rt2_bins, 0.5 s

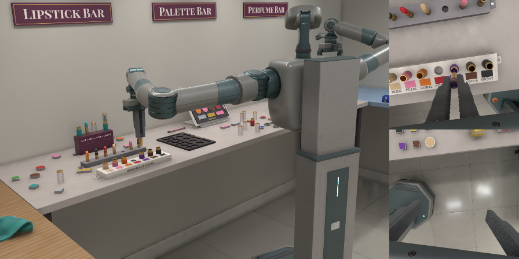R 381 -475 308, 0 0 -100, 0 -100 0, 128. L 350 648 138, 0 0 -100, 26 -97 0, 13. Base. Camera -1314 1193 622, 87 -42 -26, -45 -89 -3

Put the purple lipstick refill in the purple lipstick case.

0 128 128 128 128 128 128 0 128 128 105 128 128 128 254 128 128 128
